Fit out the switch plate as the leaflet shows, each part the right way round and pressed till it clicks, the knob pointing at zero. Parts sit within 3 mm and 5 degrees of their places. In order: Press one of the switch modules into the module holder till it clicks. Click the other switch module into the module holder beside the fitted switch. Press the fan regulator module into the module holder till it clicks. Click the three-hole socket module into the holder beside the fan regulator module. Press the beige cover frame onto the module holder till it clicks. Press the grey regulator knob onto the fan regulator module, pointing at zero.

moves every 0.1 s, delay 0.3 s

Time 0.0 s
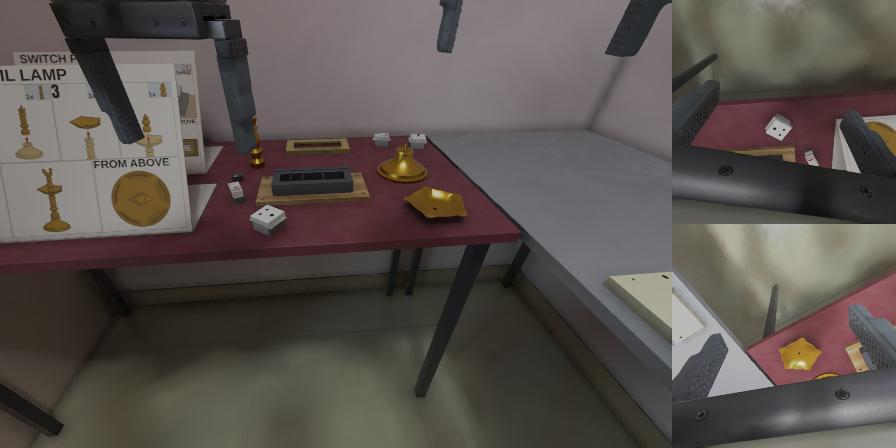C536 R536505313500600500402500521110e572469253 L464524315500600500402500521110e403484280 E512536

hold
R500499500 L500498500
R500495500e500495500 L500495500e500495500
R500489500e500489500 L500489500e500489500
R500484500e500483500 L500484500e500483500
R500480500e500480500 L500480500e500480500
R500475500e499478501 L500476500e501478500
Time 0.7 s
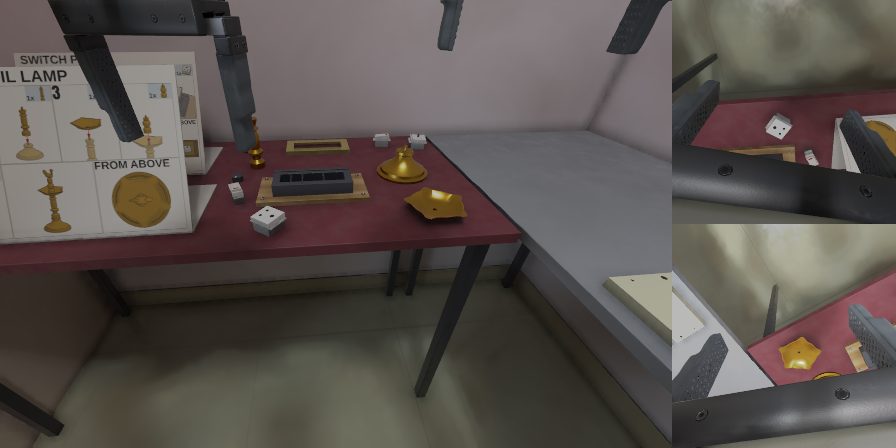C536 R536504313500600500402500521110e571469253 L464523315500600500402500521110e403484280 E512536

R500474500e499478501 L500474500e501477500
R500476500e499478500 L500475500e501478500
R500478500e499479500 L500478500e500479500
R500479500e500479500 L500479500e500479500
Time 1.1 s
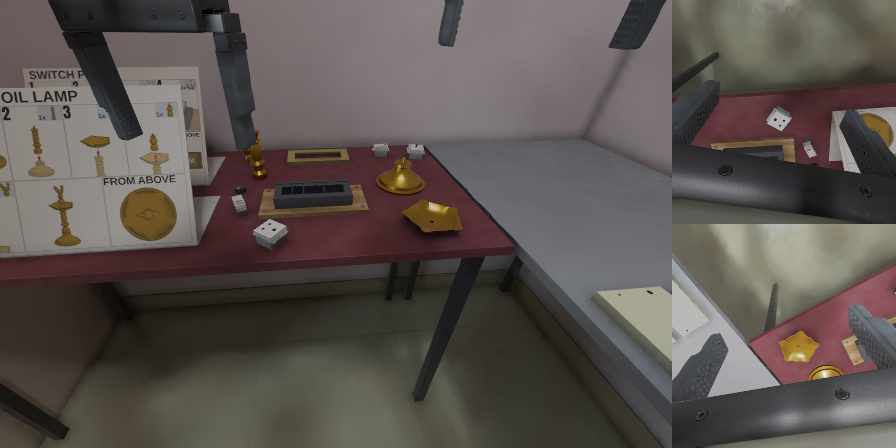C536 R536503313500600500402500521110e571470253 L464522315500600500402500521110e404485280 E512536

R499479500e500479500 L500479500e500478500
R500480500e501479500 L500480500e500479500
R500479500e500479500 L500480500e500479500
R500480500e500479500 L500480500e500479500
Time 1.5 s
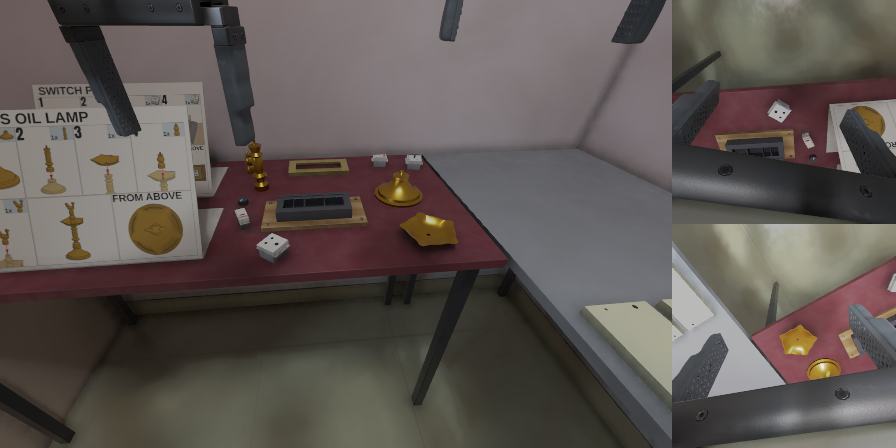C536 R535503313500600500402500521110e571470253 L464522315500600500402500521110e404485280 E512536

R500479500e500479500 L500479500e500479500
R500478500e500479500 L500478500e500479500
R500478500e500479500 L500478500e500479500
R500481500e500479500 L500480500e500479500
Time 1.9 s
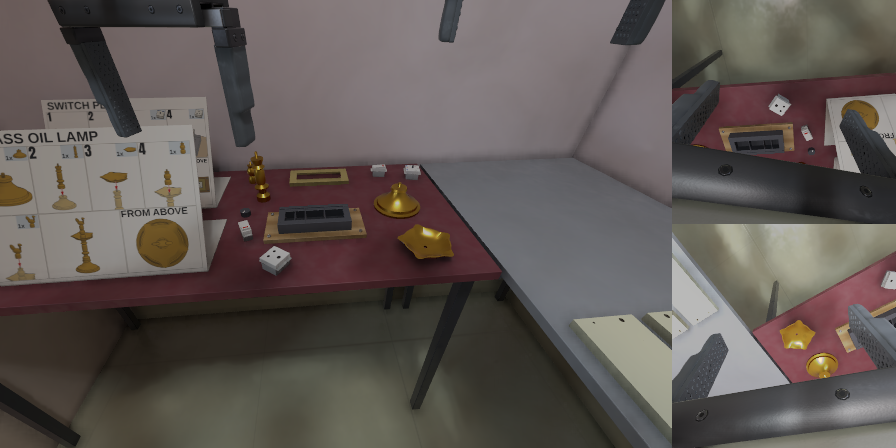C536 R536503312500600500402500521110e571469253 L464522315500600500402500521110e404484280 E512536

R500480500e500479500 L500480500e500479500
R500479500e500479500 L500480500e500479500
R500479500e500479500 L500480500e500479500
R500480500e500479500 L500479500e500479500
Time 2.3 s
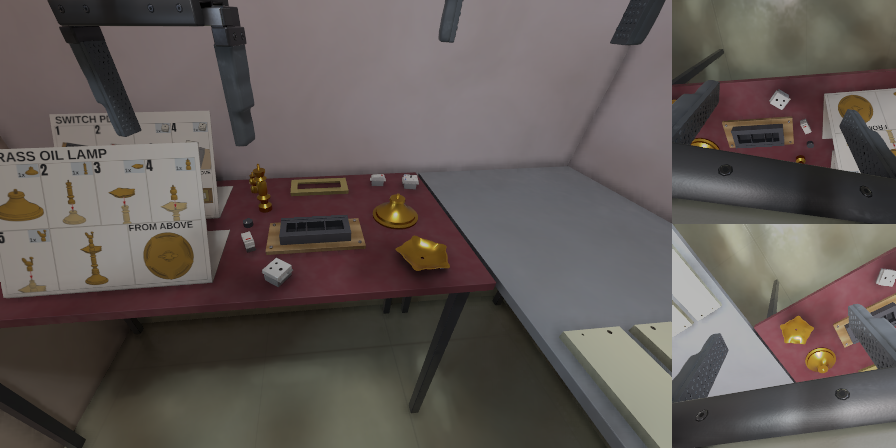C536 R536503313500600500402500521110e571469253 L464522315500600500402500521110e404484280 E512536

R500480500e500479500 L500479500e500479500
R500480500e501479500 L500480500e500480501
R500483500e502479500 L500484500e499480501
R500489500e502483500 L500489500e498484501
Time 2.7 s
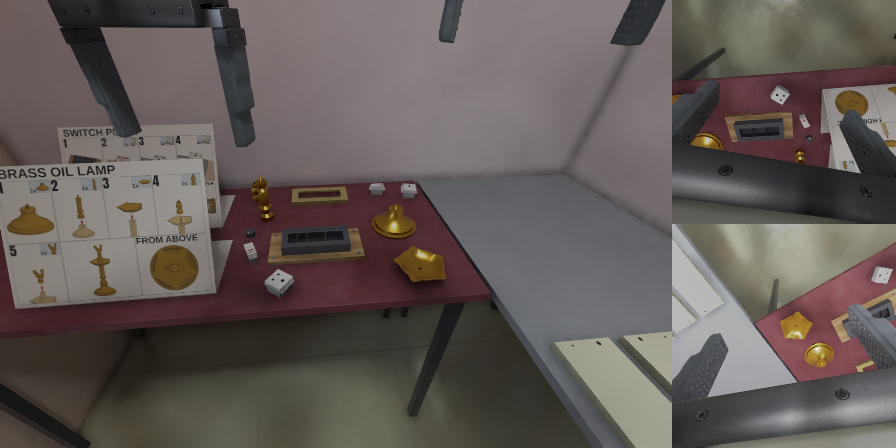C536 R536503313500600500402500521110e571469253 L464522315500600500402500521110e404484280 E512536

R500495500e501491500 L500494500
L500498500
hold
hold
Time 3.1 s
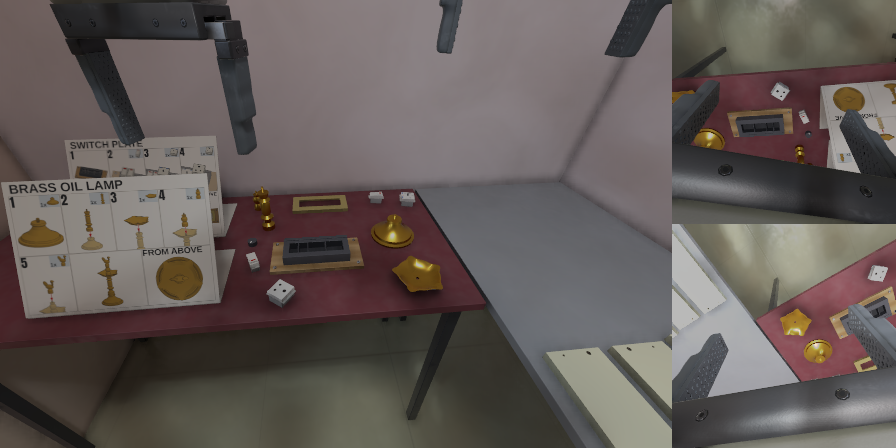C536 R536505313500600500402500521110e572469253 L464524315500600500402500521110e403484280 E512536

R501500500500501500500
R508504502500506500500e508503502
R517511504499513500500e516506503
R526526506498523501500e525511504
R531540508498532501500e531515504
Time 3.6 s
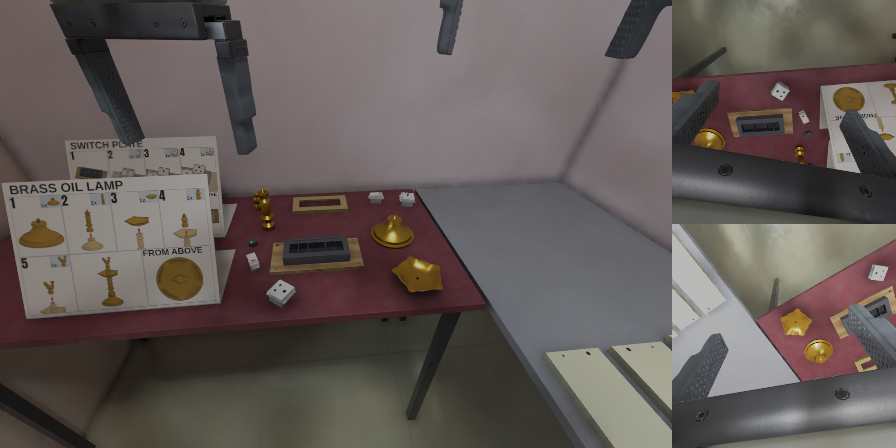C536 R537506313500600500403500525110e573469253 L465524315500600500402500521110e403484280 E512536

R533547509498539502500e534519504
R532547509498543502500e535522505
R533546509498546503500e535526505
R534545511498547503500e534527503
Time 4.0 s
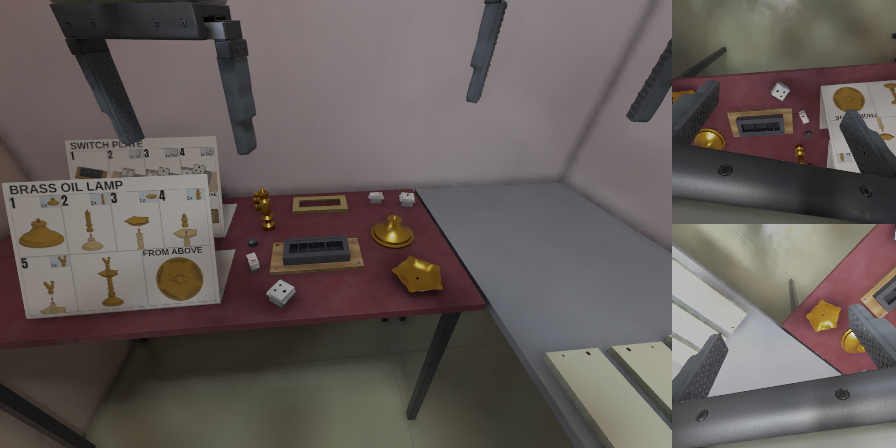C536 R549521316498600498423500563110e585475255 L464524315500600500402500521110e403484280 E512536

R537544512499547503500e532529501
R538543512499545503500e531530499
R539542512500542503500e529531497
R538540512501539503500e526530496
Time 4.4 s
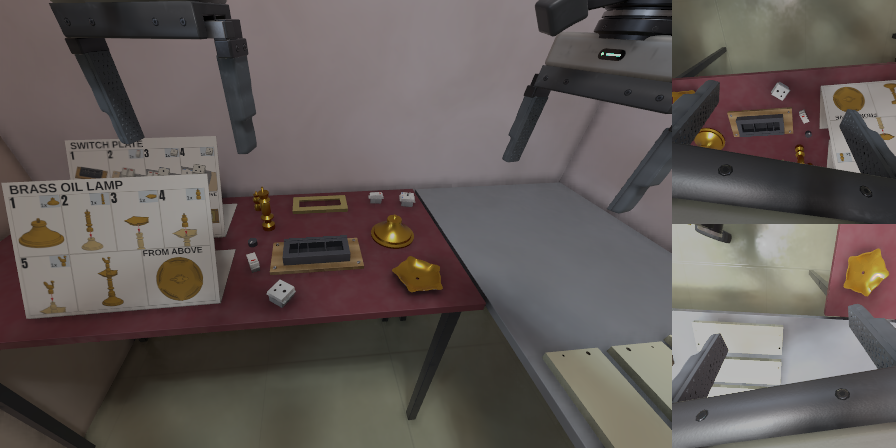C536 R563540320492600499480500598110e599487256 L464524315500600500402500521110e403484280 E512536

R534535510501531502500e521527496
R527528507500521501500
R516516504500511500500
hold
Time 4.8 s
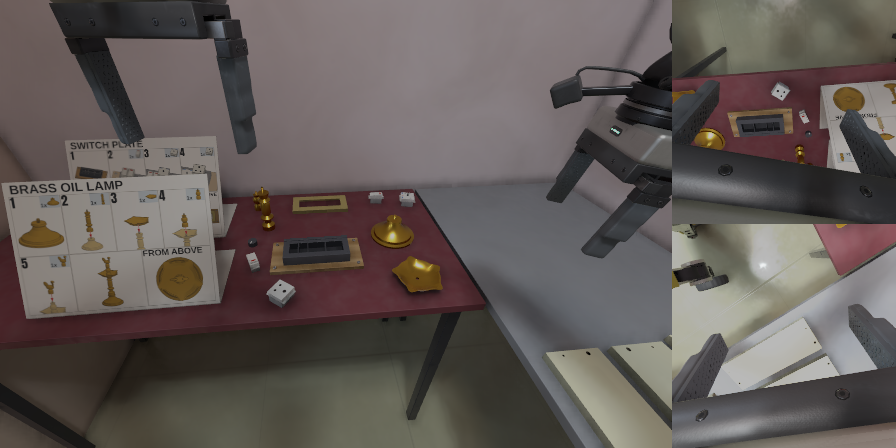C536 R581559326488599505538500592110e610500255 L464524315500600500402500521110e403484280 E512536

hold
hold
hold
hold
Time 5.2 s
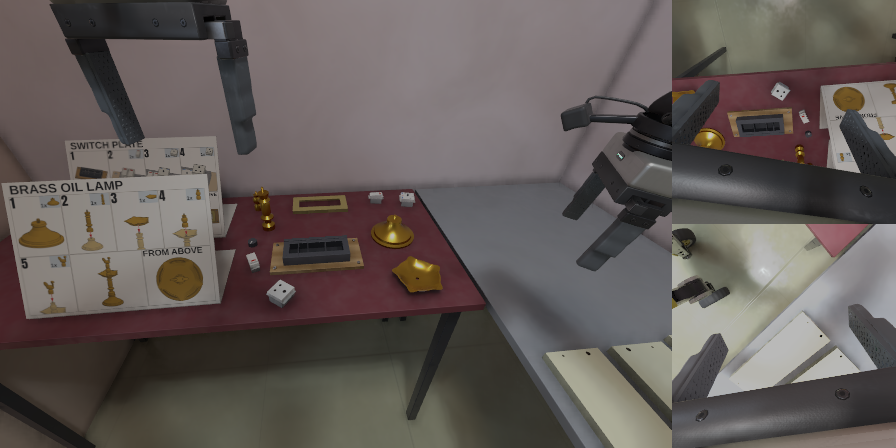C536 R583561326488599506544500590110e612502255 L464524315500600500402500521110e403484280 E512536

B503500500
B511500502
B523500504
B536500506
B547500507
B555501508
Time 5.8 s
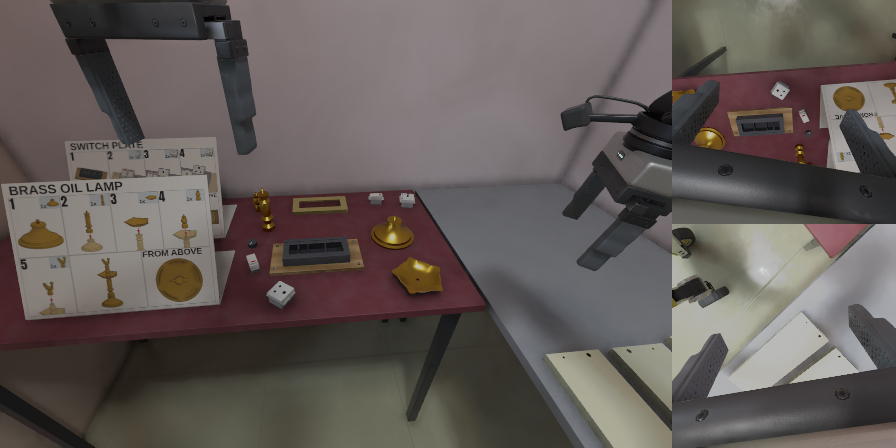C536 R583561326489599506544500590110e612502255 L465524315500600500402500521110e403484281 E512536

B561501509
B564501510
B566500511
B564500511
